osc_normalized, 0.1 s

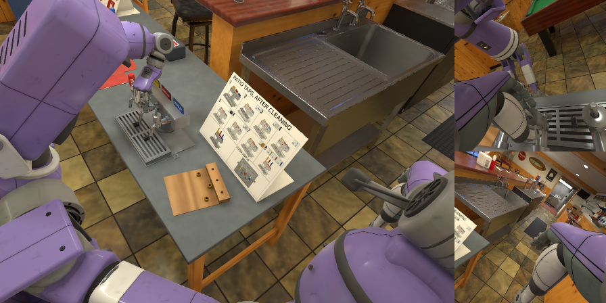R 498 -453 521, 21 7 -97, 97 13 22, 96, tips 15 -12 123, 21 106 124, 4 106 125, -12 107 122. L 465 364 182, -3 4 -100, 90 44 -1, 33, tips 15 -22 124, 24 -71 126, 6 -71 125, -10 -40 66. Base. Camera 147 -443 857, 47 47 -75, 78 -61 10

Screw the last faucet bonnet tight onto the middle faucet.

[0.000, 0.000, 0.000, 0.000, 0.000, 0.000, -1.00, 0.000, 0.000, 0.000, 0.000, 0.000, 0.000, 0.000, 0.000, 0.000, 0.000, 0.000, 0.000, 0.004, -0.002, 0.003, -0.003, -0.002, 0.338, 0.30, 0.000, 0.000, 0.000, 0.000, 0.000, 0.000, 0.000, 0.000, 0.000, 0.000, 0.000, 0.000, 0.000, 0.000, 0.000]
